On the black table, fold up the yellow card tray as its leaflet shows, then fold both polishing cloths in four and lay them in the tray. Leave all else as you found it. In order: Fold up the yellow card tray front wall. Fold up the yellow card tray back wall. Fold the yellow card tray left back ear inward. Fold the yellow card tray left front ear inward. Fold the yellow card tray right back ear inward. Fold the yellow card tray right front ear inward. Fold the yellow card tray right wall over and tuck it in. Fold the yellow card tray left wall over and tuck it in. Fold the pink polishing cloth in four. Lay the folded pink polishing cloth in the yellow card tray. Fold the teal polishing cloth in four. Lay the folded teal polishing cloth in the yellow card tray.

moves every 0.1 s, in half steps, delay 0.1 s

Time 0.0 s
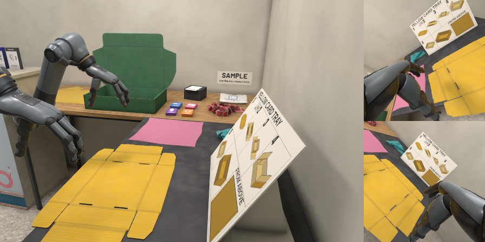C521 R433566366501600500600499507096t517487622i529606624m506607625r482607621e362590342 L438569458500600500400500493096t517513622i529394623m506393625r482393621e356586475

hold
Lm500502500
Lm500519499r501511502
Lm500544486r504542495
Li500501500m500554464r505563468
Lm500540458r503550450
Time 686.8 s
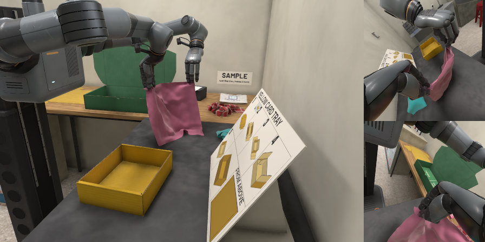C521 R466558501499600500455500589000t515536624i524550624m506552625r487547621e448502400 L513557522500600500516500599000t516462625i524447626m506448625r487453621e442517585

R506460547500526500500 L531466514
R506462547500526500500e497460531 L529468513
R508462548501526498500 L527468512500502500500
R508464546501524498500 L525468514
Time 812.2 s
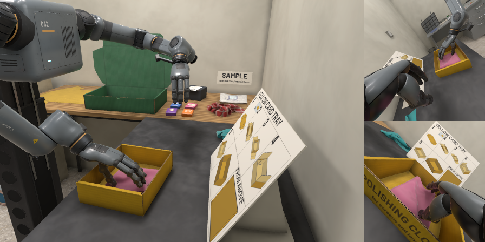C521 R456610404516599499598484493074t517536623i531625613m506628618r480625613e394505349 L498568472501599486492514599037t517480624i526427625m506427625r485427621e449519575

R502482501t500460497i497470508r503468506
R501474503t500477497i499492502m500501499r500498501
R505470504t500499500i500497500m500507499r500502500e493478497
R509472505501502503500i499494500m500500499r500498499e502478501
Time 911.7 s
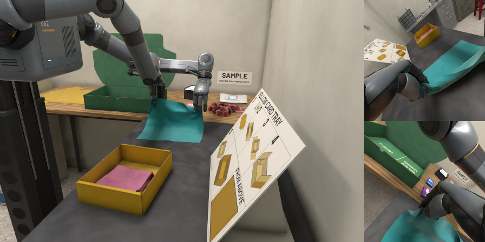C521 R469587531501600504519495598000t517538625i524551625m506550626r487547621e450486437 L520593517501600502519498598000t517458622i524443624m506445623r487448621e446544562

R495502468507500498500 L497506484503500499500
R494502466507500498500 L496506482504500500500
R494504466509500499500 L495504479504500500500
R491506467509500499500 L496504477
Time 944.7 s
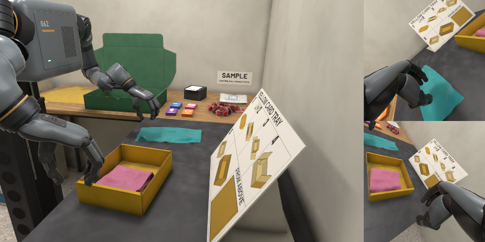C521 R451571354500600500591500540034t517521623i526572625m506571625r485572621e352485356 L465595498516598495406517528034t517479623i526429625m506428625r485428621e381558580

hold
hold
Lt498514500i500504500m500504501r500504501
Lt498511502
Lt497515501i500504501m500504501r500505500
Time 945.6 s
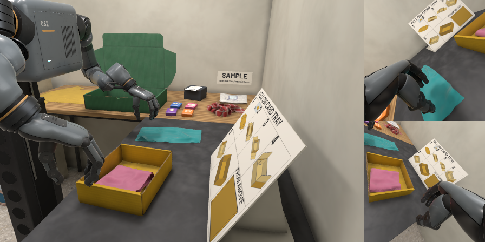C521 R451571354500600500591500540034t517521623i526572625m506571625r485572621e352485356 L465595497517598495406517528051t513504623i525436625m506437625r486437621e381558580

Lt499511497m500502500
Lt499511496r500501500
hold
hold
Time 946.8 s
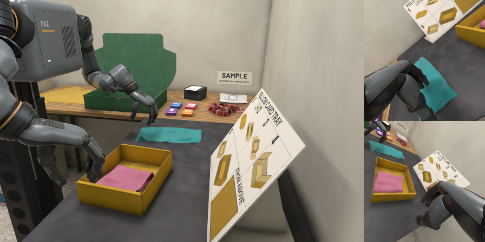C521 R452572355509599506583489555034t517521623i526572625m506571625r485572621e353487355 L464602496499600500401499517064t511520618i525440625m506439625r486440621e386565572

R500502504505486493500 L500530496503492514500
R500502504507488494500 L499532497502494511500
R500502504505490493500 L501532498501496509500
R499500504504490495500 L500530500502498505500
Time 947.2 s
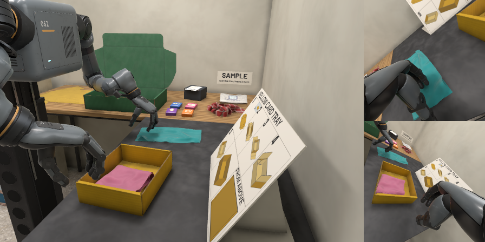C521 R452573357514598511577482561034t517521623i526572625m506571625r485572621e354488354 L463608496491600501401491512064t511520618i525440625m506439625r486440621e387567568

L500518500501500503500
R500500500501498498500
hold
hold
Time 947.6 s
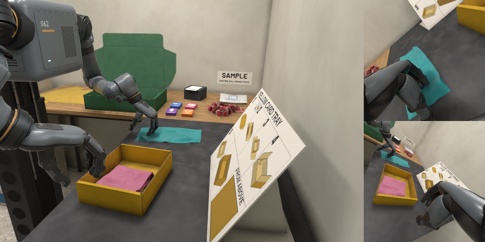C521 R452573357516598513573479565034t517521623i526572625m506571625r485572621e355489354 L463612495488599502401488511064t511520618i525440625m506439625r486440621e388568567

L499504502
L500506500
L500504500
hold
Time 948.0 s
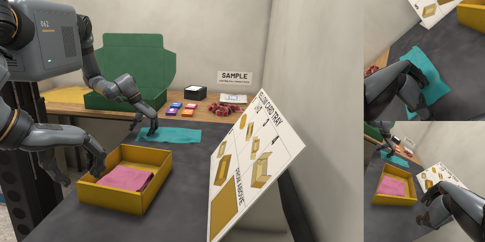C521 R452573357516598513574479564034t517521623i526572625m506571625r485572621e355489354 L463612496488599502401488511064t511520618i525440625m506439625r486440621e388568567

hold
L500502500
hold
hold
L500502500i500499500
L500504500
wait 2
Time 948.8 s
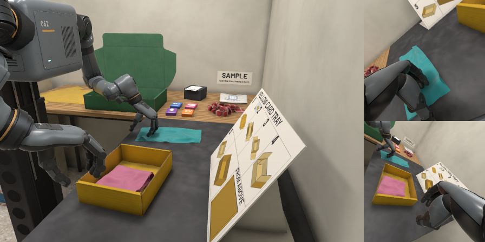C521 R452573357516598513574479564034t517521623i526572625m506571625r485572621e355489354 L463613496488599502401488511063t511520618i525441625m506440625r486440621e388568567

L494502500500500500500
L487502501499500497500
L482502502500500494500
L480504503500500494500
L477504504498500493500
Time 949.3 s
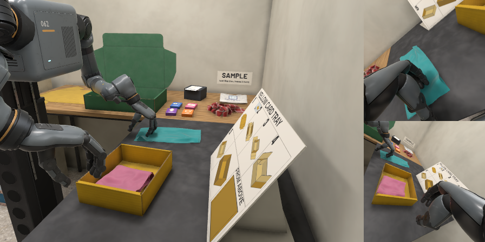C521 R452573357516598513574479564034t517521623i526572625m506571625r485572621e355489354 L461613496491600501401491511064t511520618i525439625m506440625r486440621e384567569

L475504503499500491500e475484516
Re496506500 L471504502500500489500
L471504504500500489500
L471504504499500485500
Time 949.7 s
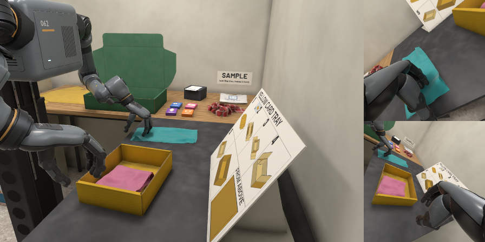C521 R452573357516598513574479564034t517521623i526572625m506571625r485572621e354489354 L456613496499600500401499511064t511520618i525439625m506439625r486440621e378563572

L473506505498500482500
L482504502499500487500
L491504501
hold
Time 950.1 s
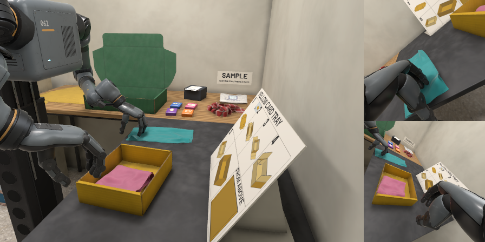C521 R452573357516598513574479564034t517521623i526572625m506571625r485572621e354489354 L452613496509600499401509511064t511520618i525439625m506439625r486440621e372561573

hold
L490504503500500489500
L482506504498500478500
L474506505497500469500
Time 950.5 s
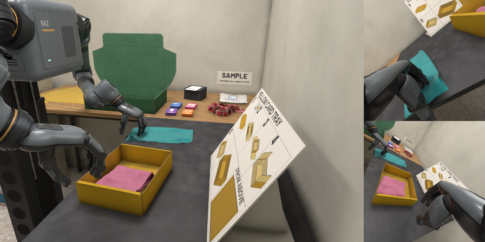C521 R452573357516598513574479564034t517521623i526572625m506571625r485572621e354489354 L451613497515599499402515511064t511520618i525439625m506439625r486440621e368559574

L473508505496500466500
L473508503496500464500e470478510
L473508503496500464500
L473508503496500464500
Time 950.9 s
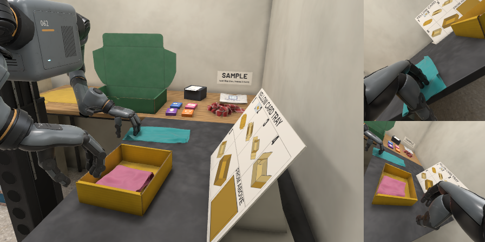C521 R452573357516598513574479564034t517521623i526572625m506571625r485572621e354490354 L446614497538592497408538510064t511520618i525439625m506439625r486440621e361554576

L475508503496502464500
L476510502496502464500
L480510501496502466500
L485506501494500470500
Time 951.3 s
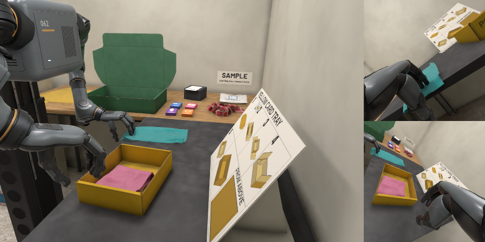C521 R452573357516598513574479564034t517521623i526572625m506571625r485572621e354490354 L442615498558581494419558510064t511520618i525439625m506439625r486440621e362554577

L487504500497500475500
L494502500499500487500
L497502501500500496500
hold
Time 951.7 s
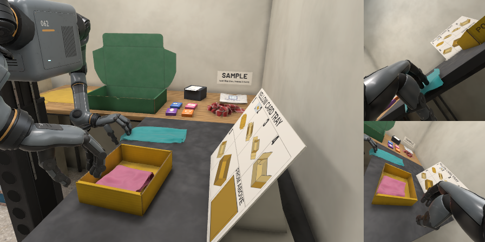C521 R452573357516598513574479564034t517521623i526572625m506571625r485572621e354490354 L440616498572569492431572508064t511520618i525439625m506439625r486440621e365556576

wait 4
L502502501
hold
hold
hold
L499502502
hold
L496502500
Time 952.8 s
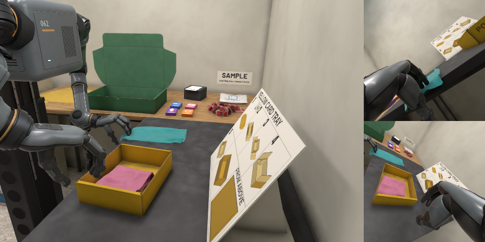C521 R452573357516598513574479564034t517521623i526572625m506571625r485572621e354490354 L440616498572569492431572508064t511520618i525439625m506439625r486440621e365556576

L493502502
hold
hold
hold
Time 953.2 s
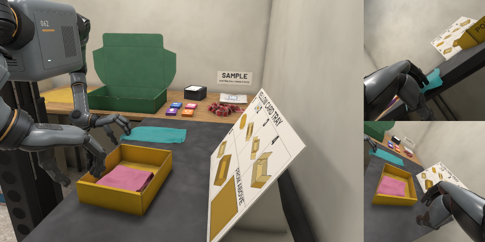C521 R452573357516598513574479564034t517521623i526572625m506571625r485572621e354490354 L439616498572569492431572508065t511520618i525439625m506438625r486440621e364555577

Lt500497501
Lt501487505
Lt501487504
Lt503480505
Lt503482504
Lt503483503
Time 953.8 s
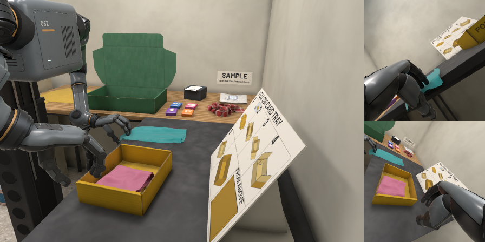C521 R452573357516598513574479564034t517521623i526572625m506571625r485572621e354490354 L439616498572569492431572508047t513501624i525439625m506438625r486440621e364555577

Lt503483501
Lt503482500
Lt502483500
Lt502483499
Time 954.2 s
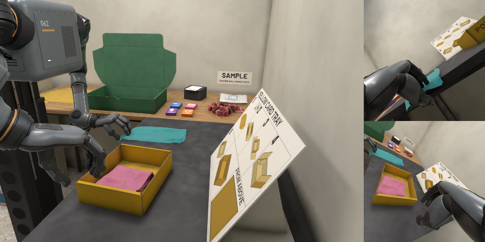C521 R452573357516598513574479564034t517521623i526572625m506571625r485572621e354490354 L439616498572569492431572508025t517480626i525439625m506438625r486440621e364555577

Lt502485498
hold
hold
hold
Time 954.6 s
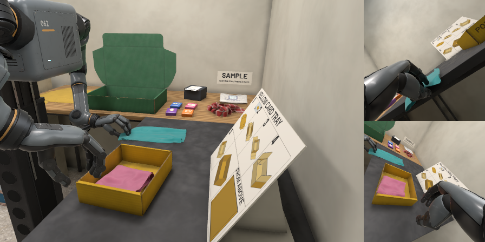C521 R452573357516598513574479564034t517521623i526572625m506571625r485572621e354490354 L439616498572569492431572508009t519463624i525439625m506438625r486440621e364555577

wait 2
L500500500t498495499i500505499m500506499r500503500
Lt498494499i499506499m500507499r500504500
L500500500i499506500m500507499r500505500
Lt499495500i499506500m500502499r500505500
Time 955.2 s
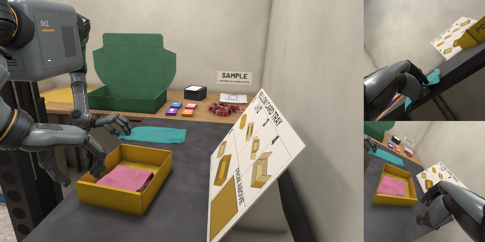C521 R452573357516598513574479564034t517521623i526572625m506571625r485572621e354490354 L439616498572569492431572508004t517460624i525440625m506439626r486442621e364555577

Lt500494500i500501499r500505500
Lt500494499i500506498m500504498r501506500
Lt501489496i499511497m500507498
Lt502484493i499515496m500509497r500504498
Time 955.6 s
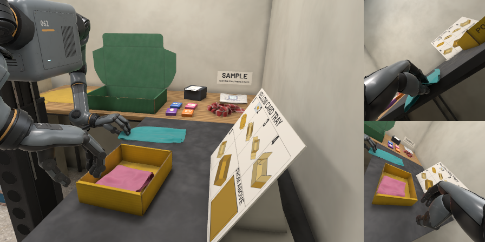C521 R452573357516598513574479564034t517521623i526572625m506571625r485572621e354490354 L439616498572569492431572508001t516458625i525441626m506440626r487447622e364555577

L500504500t502489496i499511497m500507498r500504498
Lt502487495i499511496
Lt502486495i499512496m500506498r500501500
L499504502t502485495
L499502502t502484494i499513496
L500502500t502483493i499513495m500507497
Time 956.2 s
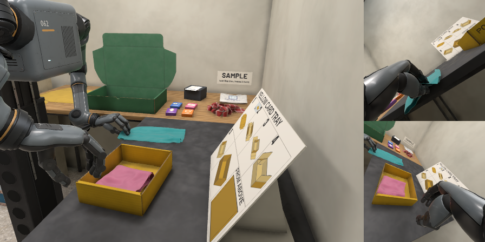C521 R452573357516598513574479564034t517521623i526572625m506571625r485572621e354490354 L439615498572569492431572508000t516458624i524442626m506442625r487451620e364555577

L500502500t503482493i499514495r500501500
Lt503481492
Lt502486495i499511496m500506498
Lt501491497i499508497m500504498
hold
Lt502489496i499509497m500505498
Lt502488496i499510497
L502498501501500503500t502487495m500506498
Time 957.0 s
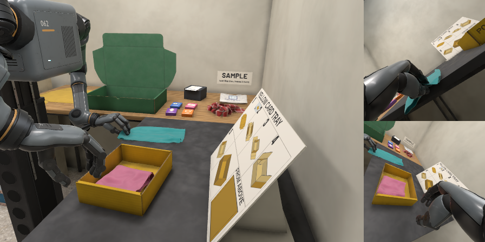C521 R452573357516598513574479564034t517521623i526572625m506571625r485572621e354490354 L439615498572569492431572508000t516459624i524443626m506442625r487451620e364555577

L508486501501500509500t502486495i499511496
L515474499503500516500t502485495i499511496
L518470498503500520500t502483494i499511496
L518472498502500522500m500507497r500501500
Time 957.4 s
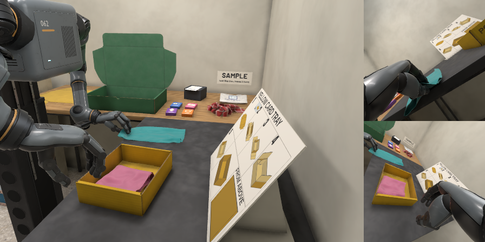C521 R452573357516598513574479564034t517521623i526572625m506571625r485572621e354490354 L441612498566575493426566509000t516459624i524444625m506443625r487451620e362553578

L518474496502500524500t503482493
L520476497502500524500t503481493i499512495
L522476498502500522500t503480492i499513495r500501500
L522476498502502522500t503479492m500508497
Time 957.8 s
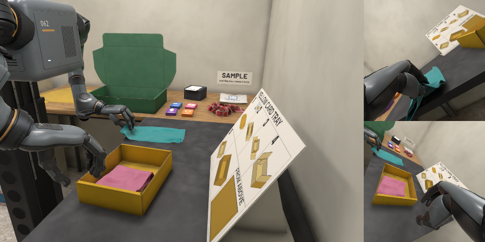C521 R452573357516598513574479564034t517521623i526572625m506571625r485572621e354490354 L445607497551586495415552510000t516459624i524444625m506443625r487452620e359552578

L522476498503502525500r500501499
L525476497503500525500
L527478497502500522500
L527478497502502522500
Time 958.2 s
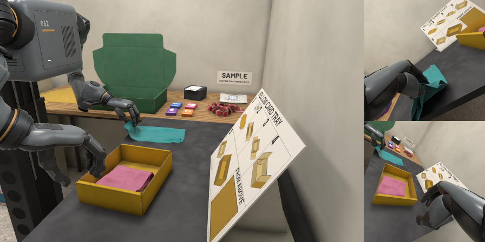C521 R452573357516598513574479564034t517521623i526572625m506571625r485572621e354490354 L450602497535593496407536511000t516458624i524444625m506443626r487454619e360555574

L527476497504502523500
L527476495504500523500
L529476496502500522500
L529476496502500522500
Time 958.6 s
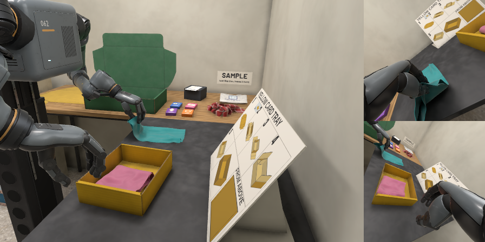C521 R452573357516598513574479564034t517521623i526572625m506571625r485572621e354490354 L455598496519598498403519512000t516458624i524444625m506442626r487454619e368561571

L529476496503500520500
L529476496503500520500
L529480496503500520500
L529482496504500518500
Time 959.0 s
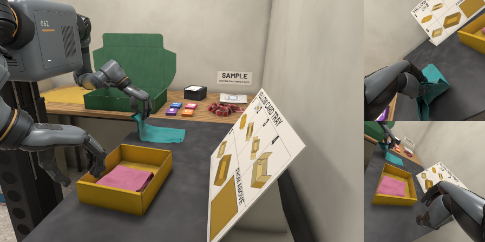C521 R452573357516598513574479564034t517521623i526572625m506571625r485572621e354490354 L461593495504600499401504513000t516458624i524444625m506442626r487454619e380568565

L529486498503502516500
L527488497503502514500
L524490498501502513500
L520492499502502511500
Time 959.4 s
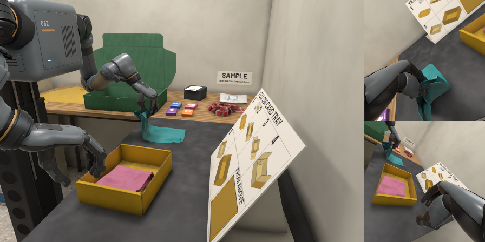C521 R452573357516598513574479564034t517521623i526572625m506571625r485572621e354490354 L467590495492600502401492514000t516458624i524444625m506442626r487454619e391572560

L511496498
hold
hold
hold
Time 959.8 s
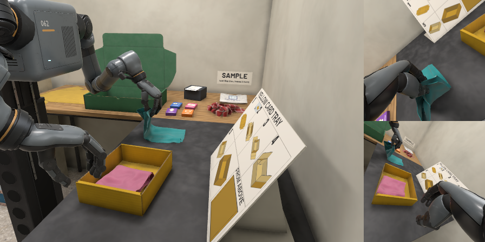C521 R452573357516598513574479564034t517521623i526572625m506571625r485572621e354490354 L469589494488599503402488515000t516458624i524444625m506442626r487454619e393572558

hold
L513500499500504506500
L529502498502510511500
L536506496503512514500
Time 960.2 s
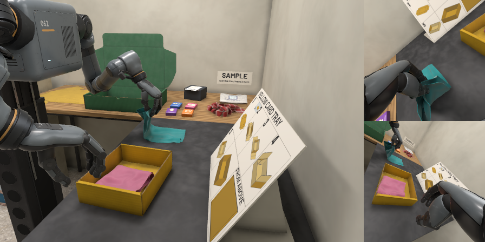C521 R452573357516598513574479564034t517521623i526572625m506571625r485572621e354490354 L470589494485599503403485517000t516458624i524444625m506442626r487454619e397573557

L536508494503512514500
L536510496503510514500
L533514497501510513500
L531518497502508511500
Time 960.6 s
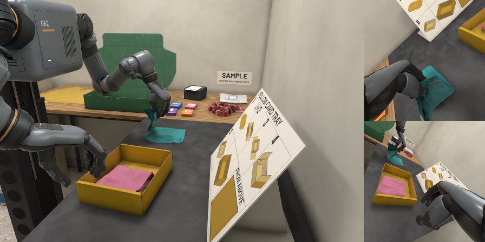C521 R452573357516598513574479564034t517521623i526572625m506571625r485572621e354490354 L478591493475597507406474524000t516458624i524444625m506442626r487454619e407572553

L531518497503508510500
L529518496503506510500
L527518497503504510500
L525518497502504507500
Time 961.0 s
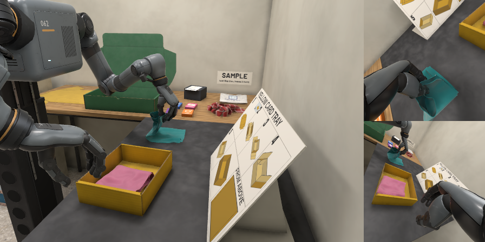C521 R452573357516598513574479564034t517521623i526572625m506571625r485572621e354490354 L484595493468594511410466528000t516458624i524444625m506442626r487454619e414571550

L522516498502504505500
L520516499502504505500
L518514498
L511508500499500502500
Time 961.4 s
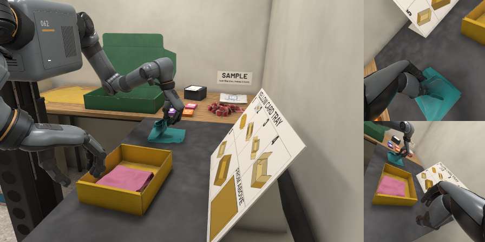C521 R452573357516598513574479564034t517521623i526572625m506571625r485572621e354490354 L488599492464592513413461530000t516458624i524444626m506442626r487454619e419570549

hold
hold
hold
hold
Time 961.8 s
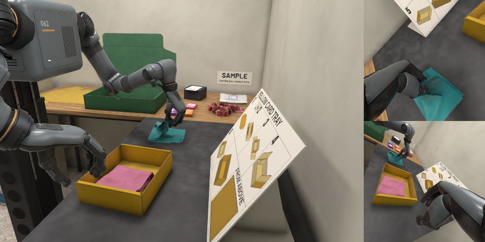C521 R452573357516598513574479564034t517521623i526572625m506571625r485572621e354490354 L489600492463592513413461530000t516458624i524444626m506442626r487454619e419570548

hold
Lt504480492r500496500
hold
Lr500496500
Lr500496500
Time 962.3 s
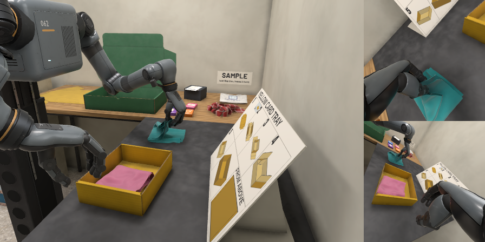C521 R452573357516598513574479564034t517521623i526572625m506571625r485572621e354490354 L489600492463592513413461530000t516458624i524444625m506443626r487450619e419570548

Lr500496500
Lr500496500
Lr500496500
Lr500496500
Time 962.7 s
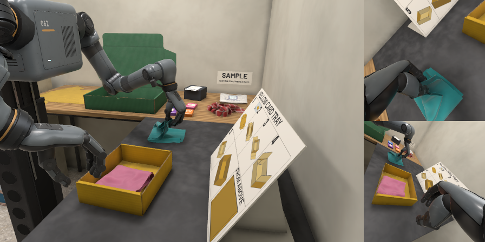C521 R452573357516598513574479564034t517521623i526572625m506571625r485572621e354490354 L489600492463592513413461530000t516458624i524444625m506443626r487445619e419570548

Lr500496500
Lr500495501
Lr500495501
Lr500495501
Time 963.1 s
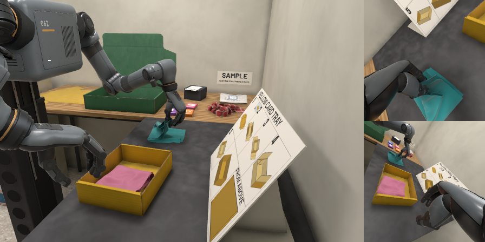C521 R452573357516598513574479564034t517521623i526572625m506571625r485572621e354490354 L489600492463592513413461530000t516458624i524444625m506443626r486439620e419570548

L498498499500502500500r500495501
L489488502500508496500r500495500
L479478505497514490500r500495500
L474476507495518490500r500495500
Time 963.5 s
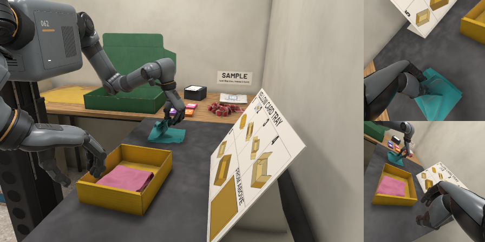C521 R452573357516598513574479564034t517521623i526572625m506571625r485572621e354490354 L487597493467593514414464535000t516458624i524444625m506443626r486433620e417570551

L471476508493520489500r499494501
L469476508493520489500e471496536
L467478509493520489500
L467480509493520489500
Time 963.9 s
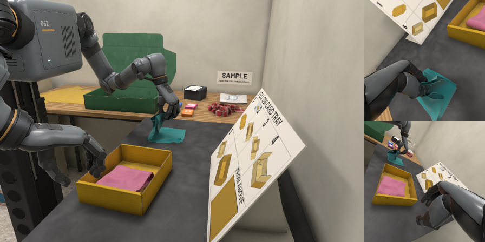C521 R452573357516598513574479564034t517521623i526572625m506571625r485572621e354490354 L481592494477596514417474550000t516458624i524444626m506443626r485427621e411570558

L466482511493518489500
L466484511493518491500
L469488510493518491500
L473492509494516493500
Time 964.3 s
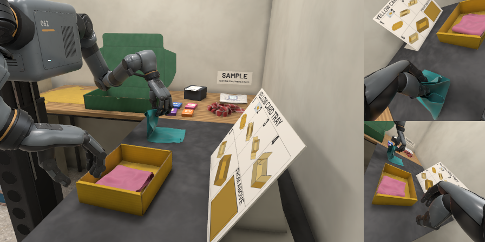C521 R452573357516598513574479564034t517521623i526572625m506571625r485572621e354490354 L474589496487599511423483562000t516458624i524444626m506443626r485427621e402569564

L476492508494516493500
L480494507496514494500
L483496506495512496500
hold
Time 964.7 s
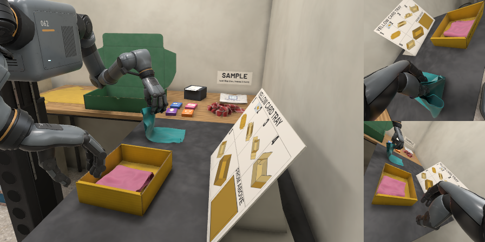C521 R452573357516598513574479564034t517521623i526572625m506571625r485572621e354490354 L470588498492599508429489570000t516458624i524444626m506443626r485427621e396567569

L497498501498502499500
hold
hold
hold
hold
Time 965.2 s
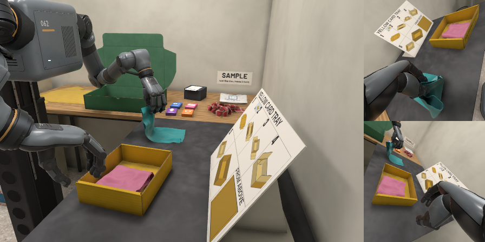C521 R452573357516598513574479564034t517521623i526572625m506571625r485572621e354490354 L470587498493599507430490571000t516458624i524444626m506443626r485427621e395567569

Rt504502501i500504500m500501500
Rt527514499i502522499m500512502r500505501
Rt547535487i504544492m500542501r498525501
Rt546553470i506559476m500561490r496546495
Rt521561458i505545474m500557481r494557481
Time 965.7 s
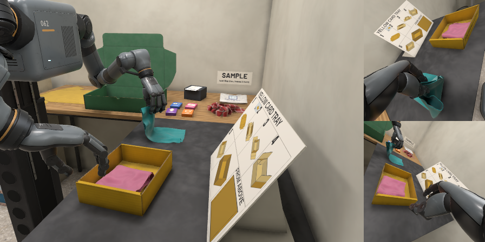C521 R452573357516598513574479564043t557543618i529606621m506601628r484589623e354490354 L470587498493599507430490571000t516458624i524444626m506443626r485427621e395567569

Rt493549464i503524482m500534482r496540480
Rt486527480i501509491r498520486
Rm500508492r499510491
Rt496503498m500506493r499507493
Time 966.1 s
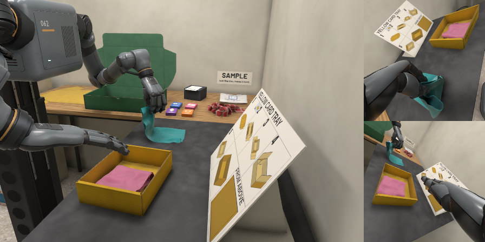C521 R452573357516598513574479564028t562600576i533642598m506648607r479640602e354490354 L470587498493599507430490571000t516458624i524444626m506443626r485427621e395567569

R506500507498504506500t498502499i500501499m500505494 L504502500502498501500
R518502520491512512500t500501499 L511504498505492504500
R528504534488518515500t498501499 L520506497507486509500
R533504544488522515500t499501499 L525508497507484509500
